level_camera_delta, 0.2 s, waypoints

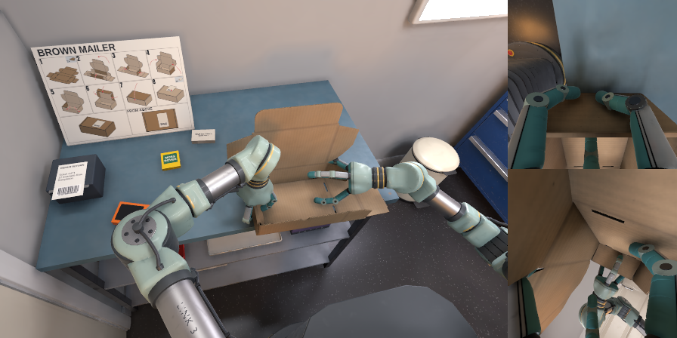R 214 677 463, -92 34 19, -21 -5 -98, 120, tips 0 -68 146, 59 34 147, -59 34 147. L 27 717 382, -2 100 0, -66 -2 75, 32, tips 0 14 144, 25 -15 144, -24 -17 145. Base. Camera 1544, 4 81 59, 100 -4 0

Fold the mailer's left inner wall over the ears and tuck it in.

R501517500503500498522t500502500i540503484m500500500 L499507499501501494483t500490496i496502499m514512495
